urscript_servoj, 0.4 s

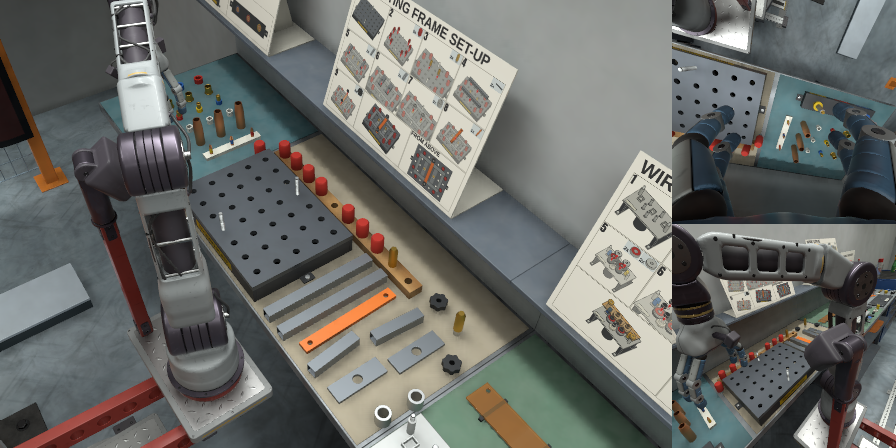R joints -69 -1 81 0 97 -37, 467 379 273, 3 5 -100, -28 96 4, 110, tips 18 -64 147, 18 63 147, -18 63 147, -18 -63 147. Torso joints 178. Base. Camera 86 -825 1161, 40 55 -73, 81 -59 0
servoj([-1.2017, -0.0212, 1.4204, -0.0078, 1.6911, -0.6514])
rq_move(32)
set_thumb([0.018, -0.064, 0.147])
set_index([0.018, 0.063, 0.147])
set_middle([-0.018, 0.063, 0.147])
set_ring([-0.018, -0.063, 0.147])
set_torso([0.178])
set_base([0.000, 0.000, 0.0000])

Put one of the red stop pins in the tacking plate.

servoj([-1.1026, -0.0220, 1.5136, -0.0080, 1.5704, -0.8905])
rq_move(54)
set_thumb([0.018, -0.058, 0.147])
set_index([0.018, 0.057, 0.147])
set_middle([-0.018, 0.057, 0.147])
set_ring([-0.018, -0.057, 0.147])
set_base([0.000, 0.000, 0.0001])
